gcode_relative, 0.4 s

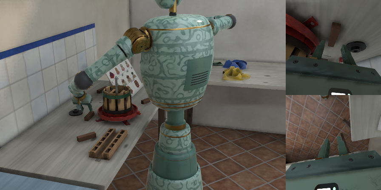R 342 -404 329, 0 -1 -100, 82 57 0, 23. L 449 329 69, 31 -40 -86, 79 62 -1, 48. Base. Camera -1166 1125 821, 74 -57 -35, -61 -79 -2

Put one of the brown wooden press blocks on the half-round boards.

T2 G91 G1 X-0.8 Y0.3 Z-31.0 A0.0 B0.0 C0.2 S48.1
